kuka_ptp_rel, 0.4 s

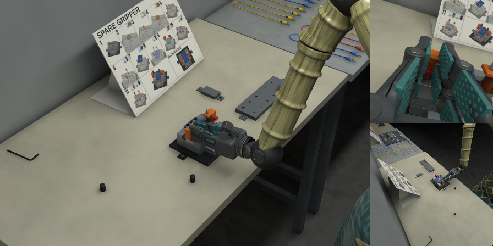R joints 126 15 13 124 -11 72 -19, 794 -150 91, 97 19 -18, 19 -98 0, 13. Torso joints 614. Base. Camera -152 729 1164, 59 -51 -63, -66 -75 0

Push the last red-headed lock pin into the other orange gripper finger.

PTP_REL {A1 -0.05, A2 -0.03, A3 0.04, A4 0.00, A5 0.03, A6 0.00, A7 0.00}
GRIP(23.7)
